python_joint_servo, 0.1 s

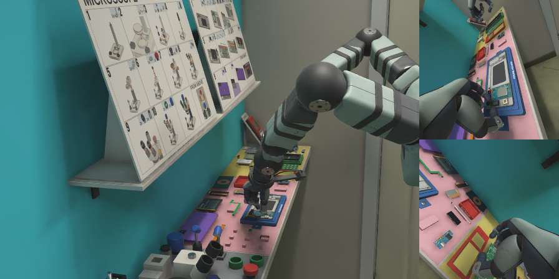R joints 137 51 41 128 51 19 -23, 471 -239 86, 0 1 -100, 100 1 0, 20, tips 14 16 91, 14 62 91, 5 36 62, -9 34 56. L joints 126 31 32 115 10 0 -67, 476 99 33, 0 0 -100, -57 82 0, 8, tips 14 -25 90, 15 -54 92, 6 -37 62, -8 -34 55. Torso joints 671. Base. Camera 210 1266 591, 31 -91 -28, -95 -31 -5
right.servo_j([2.383, 0.891, 0.711, 2.232, 0.888, 0.326, -0.402])
right.gripper.move(0.020)
right.move_thumb(0.014, 0.016, 0.091)
right.move_index(0.014, 0.062, 0.091)
right.move_middle(0.005, 0.036, 0.062)
right.move_ring(-0.009, 0.034, 0.056)
left.servo_j([2.196, 0.541, 0.551, 2.000, 0.167, -0.007, -1.178])
left.gripper.move(0.008)
left.move_thumb(0.014, -0.025, 0.090)
left.move_index(0.015, -0.054, 0.092)
left.move_middle(0.006, -0.037, 0.062)
left.move_ring(-0.008, -0.034, 0.055)
torso.move(0.671)
base.move(0.000, 0.000, 0.000)

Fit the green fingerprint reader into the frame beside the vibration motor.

right.move_thumb(0.013, 0.016, 0.090)
right.move_index(0.013, 0.062, 0.091)
left.servo_j([2.189, 0.576, 0.501, 1.927, 0.111, -0.175, -1.364])
left.move_index(0.015, -0.055, 0.091)
